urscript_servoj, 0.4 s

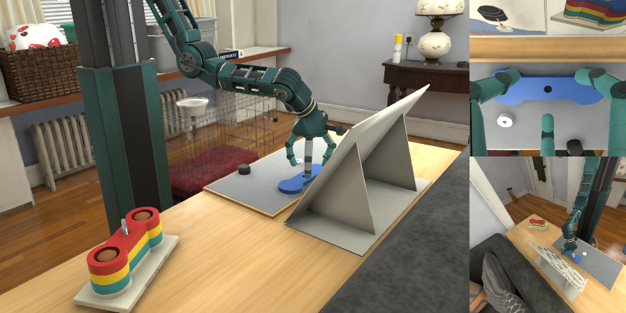R joints -13 21 65 33 -60 124, 522 151 58, 0 0 -100, -51 -86 0, 79, tips 0 -48 152, 41 24 152, -42 24 152. Torso joints 752. Base. Camera 1026 -680 490, -63 67 -38, 74 67 -5
servoj([-0.2190, 0.3719, 1.1309, 0.5679, -1.0546, 2.1564])
rq_move(118)
set_thumb([0.000, -0.048, 0.152])
set_index([0.041, 0.024, 0.152])
set_middle([-0.042, 0.024, 0.152])
set_torso([0.752])
set_base([0.000, 0.000, 0.0000])

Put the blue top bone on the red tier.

servoj([-0.2195, 0.4035, 0.9544, 0.6201, -0.9344, 2.0600])
set_base([0.000, 0.000, 0.0001])
